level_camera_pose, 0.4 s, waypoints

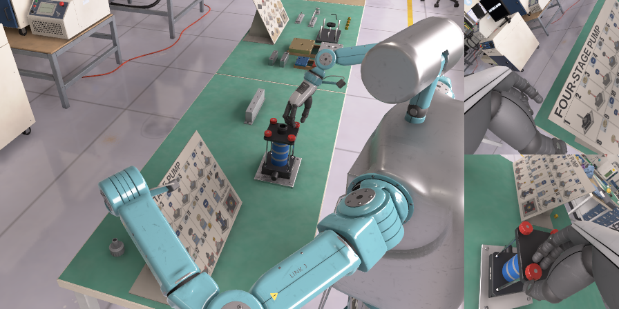R 228 787 1195, 0 100 0, -84 0 -54, 30, tips 16 25 125, 24 70 126, 7 69 125. L -211 675 627, 11 99 8, 61 0 -79, 44, tips 15 -6 124, 15 -87 125, 6 -44 74. Base. Camera 1783, 0 62 79, 100 0 0
R557697549500600500416500446030t500500500i500500500m500500500 L447669407511599508561500421044t500500500i500500500m500500500 B500500500

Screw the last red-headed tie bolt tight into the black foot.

R556697548500600500489500401029t500501499
